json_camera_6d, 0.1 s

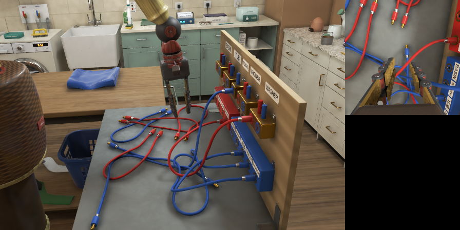R 31 -22 1123, 16 89 42, 98 -20 5, 34. Base. Camera 664, -4 -90 -44
{"arm": {"position": [0.031, -0.022, 1.123], "rotation": [-0.125, -0.403, 0.907, 0.979, -0.196, 0.048], "gripper": 0.034}, "base": [0.000, 0.000, 0.000]}

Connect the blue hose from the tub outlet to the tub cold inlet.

{"arm": {"position": [0.031, 0.000, 1.135], "rotation": [-0.124, -0.404, 0.906, 0.979, -0.200, 0.045], "gripper": 0.034}, "base": [0.000, 0.000, 0.000]}
